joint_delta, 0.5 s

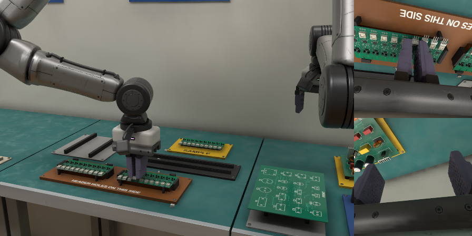R joints -31 4 -3 138 -1 -99 20, 215 -239 953, 13 -4 -99, 26 97 0, 94. L joints -35 38 -63 121 -17 -74 73, -49 151 842, 0 0 -100, 1 100 0, 8. Torso joints 540. Base. Camera -724 -172 1186, 91 31 -28, 32 -95 0

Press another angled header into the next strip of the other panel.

L501499502493501506502505
